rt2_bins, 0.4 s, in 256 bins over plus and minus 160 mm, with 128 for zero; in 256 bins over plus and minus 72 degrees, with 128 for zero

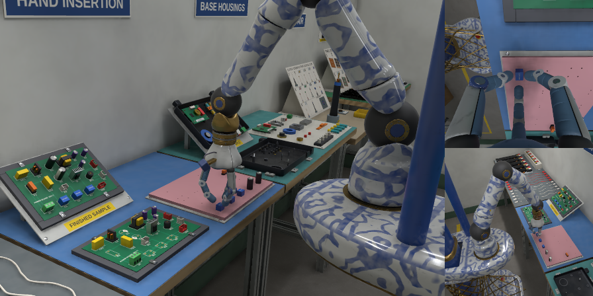R 405 141 33, -1 0 -100, 94 -35 0, 24, tips 0 -20 147, 17 10 146, -17 10 146. Base. Camera -248 958 510, 60 -74 -31, -77 -64 5

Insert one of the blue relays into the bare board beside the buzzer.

0 128 128 117 128 128 129 226 128 132 129 125 126 128 131 126 128 128 128 128
